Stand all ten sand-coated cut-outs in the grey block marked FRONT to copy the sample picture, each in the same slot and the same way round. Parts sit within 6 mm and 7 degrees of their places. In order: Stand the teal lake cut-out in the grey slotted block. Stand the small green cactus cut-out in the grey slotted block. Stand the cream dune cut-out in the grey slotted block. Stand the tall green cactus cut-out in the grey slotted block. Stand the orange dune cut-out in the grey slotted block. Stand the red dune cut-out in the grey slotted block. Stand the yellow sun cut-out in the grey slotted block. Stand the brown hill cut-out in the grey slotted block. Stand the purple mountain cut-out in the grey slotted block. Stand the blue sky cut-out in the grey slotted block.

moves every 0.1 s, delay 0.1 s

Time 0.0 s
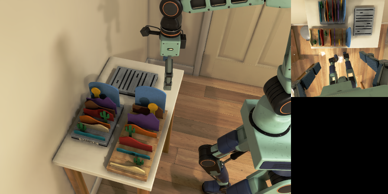C549 R519676429500600500502500600138e602586406

hold
B505497500
B516491500
B529484500
B537479500
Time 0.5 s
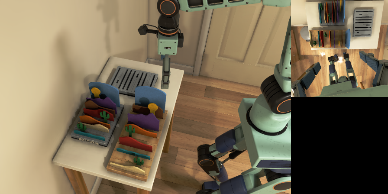C549 R513675432500600500502500600138e596586409

B536480500
B527485500
hold
hold
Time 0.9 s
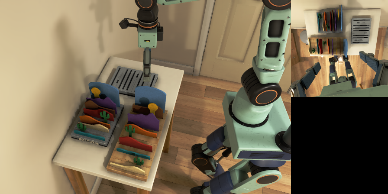C549 R500676439501600500502500600138e584586416

hold
hold
hold
hold
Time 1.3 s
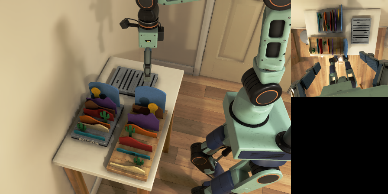C549 R502676439500600500502500600138e585586416

hold
hold
R497508488500502500460
R493516476500504500460
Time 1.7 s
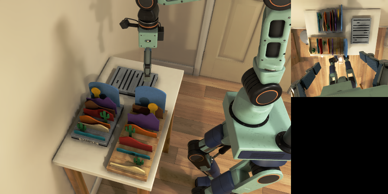C549 R501677437500600500503500600138e584586416

R490527467500505500460
R489534463500505500460
R489538461500505500460
R489540461500506501460
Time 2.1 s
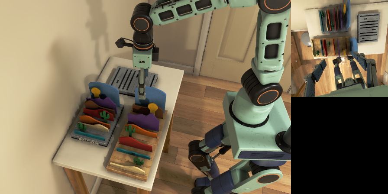C549 R497691421501600500511499599090e577588412

R489540463500506501460
R489541463499506501460
R489542464499505501460
R490541466500505501468
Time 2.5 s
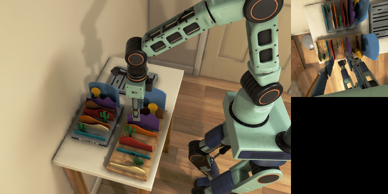C549 R492709406501600500520499598032e566591407

R490542466500505501500
R490543468499505501500
R492543475499504501500
R494539482499502501500
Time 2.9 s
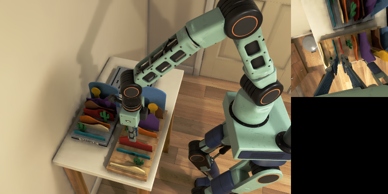C549 R488727392500600501526499596015e554599399

R497533490
R499523498
R500512501
R500503500
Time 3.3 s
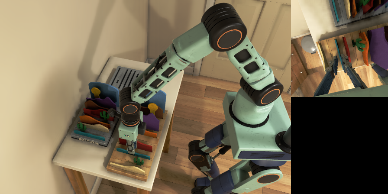C549 R487738390500600500527500596015e547604396

hold
hold
R500511500500501500500
R500521500501501501500
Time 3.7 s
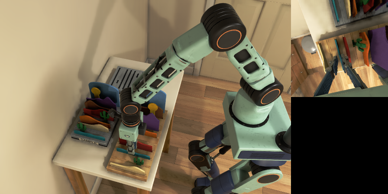C549 R488740390500600500528500596015e547604396

R500520500
R500512500
hold
hold
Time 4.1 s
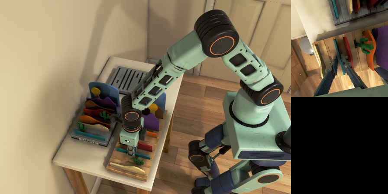C549 R488746390499600501528500596015e543607395

hold
hold
R500500501500500500485
hold
R500500500
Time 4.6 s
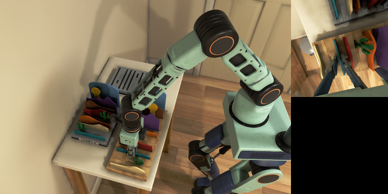C549 R488746390499600501528500596010e544607395

hold
hold
hold
hold
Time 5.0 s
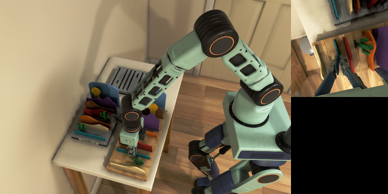C549 R488746390499600501528500596005e544607395

R500497500
R500494500
R500490500
R500487500
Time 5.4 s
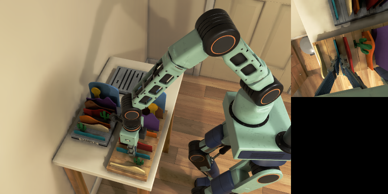C549 R488744390499600501528500596005e545606395

R500485500
R500485500
R501490500
hold
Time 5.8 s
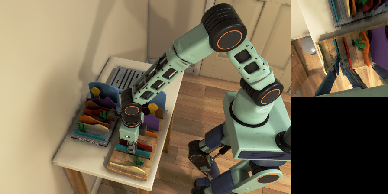C549 R488738390499600501528500596005e548603396

R500500500
hold
R500498500
R500486500
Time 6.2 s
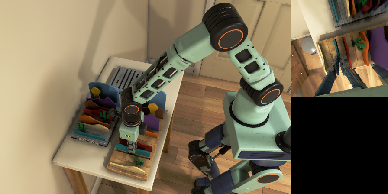C549 R488737390499600501528500596005e549603396

R501472502500499500500
R502461511500495499500
R504458521500490499500
R506461531500486499500
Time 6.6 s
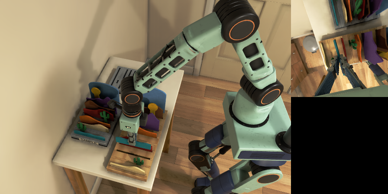C549 R488723394499600500521500598005e557596401

R508466539500482500500
R509473544501480499500
R509477545501479499500
R509480547501478499500
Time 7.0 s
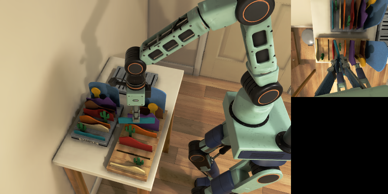C549 R492710412499600500492500600005e567591410

R509482549501477500500
R509485550501476500500
R509488550501476499500
R510490551501476499500
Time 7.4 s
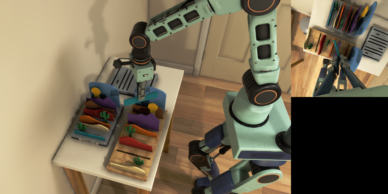C549 R496703434500600500457500590005e572589417

R510493551501476500500
R510495551501476500500
R509498551501476500500
R509501551501476500500
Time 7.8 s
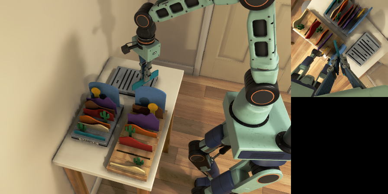C549 R501700456499600500428500570005e572590422

R510505551501476500500
R510510551501476500500
R509517548501478500500
R507527542501481500500
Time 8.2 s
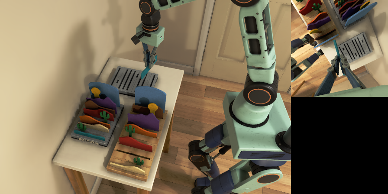C549 R505705478500600500409500541005e567593431

R505536533501485500500e479514520
R503545519501491500500
R501550506
R500548500
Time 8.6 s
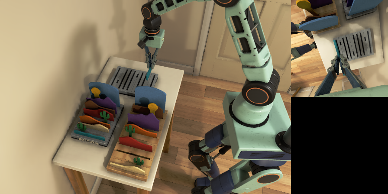C549 R507723487500600500404500527005e557599439

R499541499
R500532500
R500523500
R500511500
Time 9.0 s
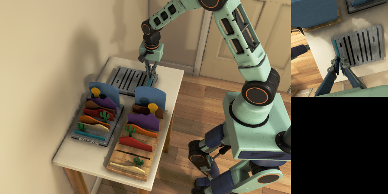C549 R506738487500600500404500527005e551605444

hold
hold
hold
hold
R501504500499499500500
